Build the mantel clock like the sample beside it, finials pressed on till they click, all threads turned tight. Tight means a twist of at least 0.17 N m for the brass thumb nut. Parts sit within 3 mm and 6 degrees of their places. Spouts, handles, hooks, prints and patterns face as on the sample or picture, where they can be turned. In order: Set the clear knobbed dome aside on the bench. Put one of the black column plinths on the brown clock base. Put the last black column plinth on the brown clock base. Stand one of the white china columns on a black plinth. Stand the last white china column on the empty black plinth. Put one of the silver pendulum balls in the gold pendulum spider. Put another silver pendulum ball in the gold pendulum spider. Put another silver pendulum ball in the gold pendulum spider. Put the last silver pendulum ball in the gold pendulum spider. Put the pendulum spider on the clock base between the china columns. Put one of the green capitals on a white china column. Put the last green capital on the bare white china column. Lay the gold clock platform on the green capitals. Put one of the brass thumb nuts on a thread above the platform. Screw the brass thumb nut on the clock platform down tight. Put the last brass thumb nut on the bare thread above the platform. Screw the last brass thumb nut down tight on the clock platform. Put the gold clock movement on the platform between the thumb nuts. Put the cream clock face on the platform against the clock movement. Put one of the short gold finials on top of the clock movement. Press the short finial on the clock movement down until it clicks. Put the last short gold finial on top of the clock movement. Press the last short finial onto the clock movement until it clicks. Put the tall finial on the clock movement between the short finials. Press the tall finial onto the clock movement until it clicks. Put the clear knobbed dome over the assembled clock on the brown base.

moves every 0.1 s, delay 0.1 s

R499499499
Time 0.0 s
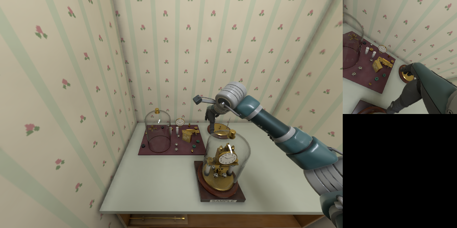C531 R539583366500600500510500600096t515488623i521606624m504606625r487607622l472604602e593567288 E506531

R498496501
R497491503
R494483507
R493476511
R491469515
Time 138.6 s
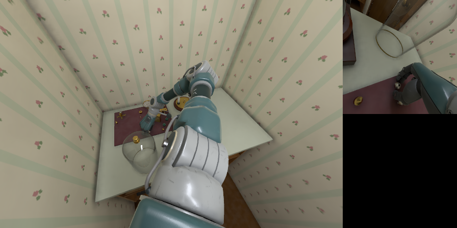C549 R453668358485598509448500415027t515525624i524568626m506568625r490540566l478539560e524561354 E427549

Rt500505500i500494500
Rt500505500i500494500m500495500
Rt500504500i500494500m500495500
Rt500502500i500493499m500495500
Rt500499500i500499499m500495500
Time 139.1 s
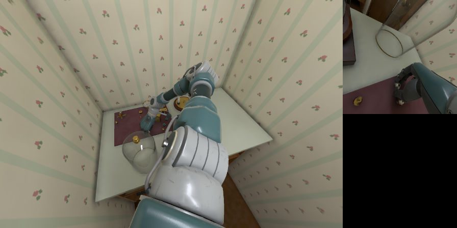C549 R453668358485598509448500415014t515531625i524560626m506560625r490540566l478539560e524561354 E427549

Rm500495500
Rt501504499i499497499m500500499
Rt501509498i499494499m500499499r500500499l501500499
Rt501512497i499493499m500498498r500500497l501500497
hold
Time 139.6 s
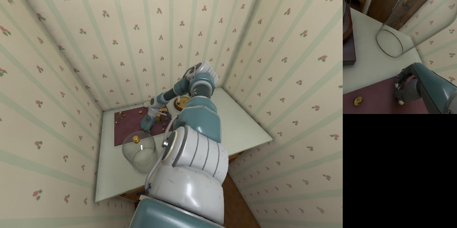C549 R453668358485598509448500415013t515531625i524559626m506558625r490540566l479539559e524561354 E427549

Rm500496498r500500497l501500497
Rr500500497l501500497
Rm500497499r500500497
R501498499
R500493499r500500497l500500498
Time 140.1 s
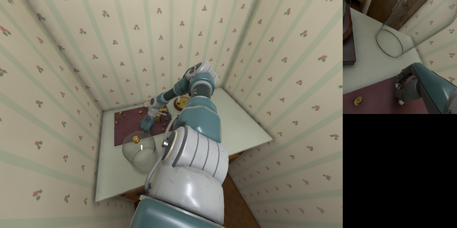C549 R453668358485598509448500415012t514531624i524558626m506558625r490540561l480539555e524561354 E427549

R497487500
R486485506500502500500
R474487513500503500500t502509498r499501498l500501499
R462491520500507499500
R455494523500511499500e476524502
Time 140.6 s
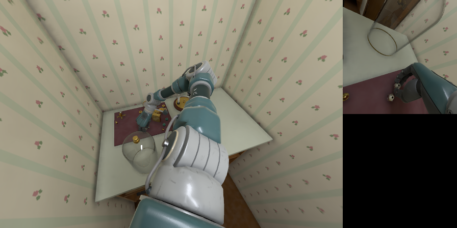C549 R446662362485598509446500416012t514532624i524559626m506558625r490540558l479540553e523561354 E427549

R452495524500515500500r500502499l500501499
R451495525500517500500t502510497i498493497m500496498
R453497524500518500500t502512497i498492497l500501499
R453497525500518500500t502513496m500495498r500501499
R453498525500517500500e459519496
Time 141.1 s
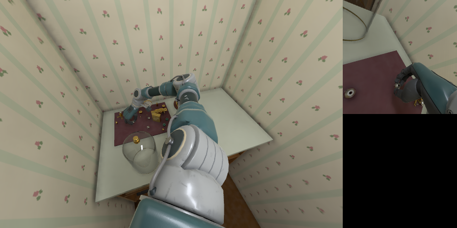C549 R422661375490599512425500434011t514532625i524558626m506558625r490542557l478541551e510573354 E427549

R453498524500515500500i498492497e453517494
R457498522500512501500e453515491
R464499519501508501500
R474499514501504500500
R482499509501502500500
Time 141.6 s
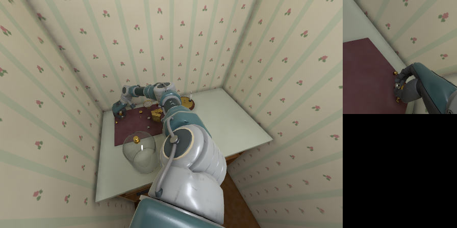C549 R401660386492599513413499451011t515532624i524558626m507558625r490543556l478542551e488581351 E427549

R491499504
hold
hold
hold
hold
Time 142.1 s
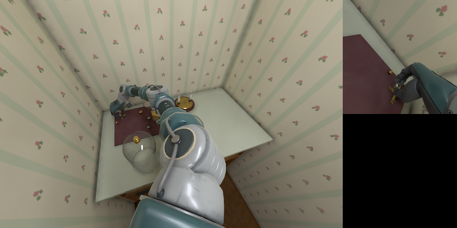C549 R397660388492599513412500452011t515532624i524558626m507558625r490543556l478542551e480583348 E427549

hold
R502498497
hold
R502498497
hold
hold
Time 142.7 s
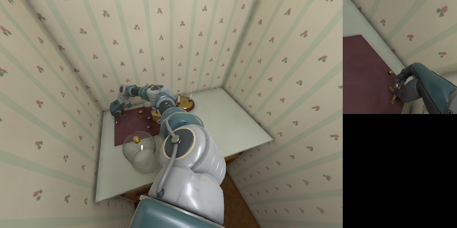C549 R397660388492599513412500452011t515532624i524558626m507558625r490543556l478542551e481583348 E427549

R501498499499501500500t503512497i498491497
R502498499499503500500
R502497499498505500500
R503498499498506500500
R502497499498506500500
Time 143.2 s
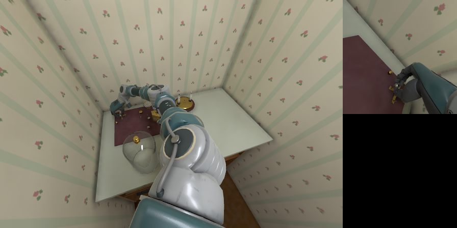C549 R397660388493599511410499456011t515531625i524558626m507557625r490543556l478542551e481583348 E427549

R502498499499505500500
hold
hold
hold
R500499498
R500500498500500498500
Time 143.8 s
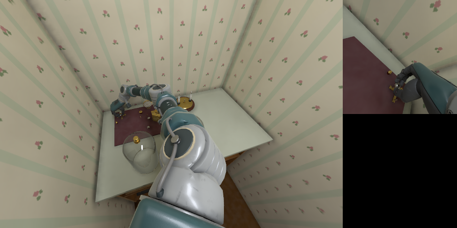C549 R398660389494599510408498461011t515531625i524558626m507557625r490543556l478542551e483582349 E427549

R500501497500500497500
R500502497
R501503498t501513497m499497499
R501504499
R501505498
